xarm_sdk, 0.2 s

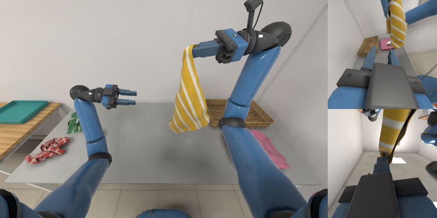R 466 -90 1512, -8 99 -13, -96 -12 -25, 2. L 518 139 1304, 3 -99 -12, -91 3 -42, 36. Base. Head 0 42. Camera 114 0 1601, 74 0 -67, 0 -100 0
right.set_servo_cartesian([465.9, -90.3, 1512.0, -117.9, 73.4, -22.1])
right.set_gripper_position(18)
left.set_servo_cartesian([518.5, 139.4, 1303.6, -106.4, -63.7, -163.4])
left.set_gripper_position(323)
base.move(0.0, 0.0, 0.0)
head.move(0.0, 42.0)

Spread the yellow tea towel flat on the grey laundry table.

right.set_servo_cartesian([465.9, -90.3, 1512.1, -117.9, 73.5, -22.1])
right.set_gripper_position(0)
left.set_servo_cartesian([518.9, 141.4, 1303.2, -106.4, -63.7, -163.4])
base.move(0.0, 0.1, 0.0)
head.move(0.0, 42.2)
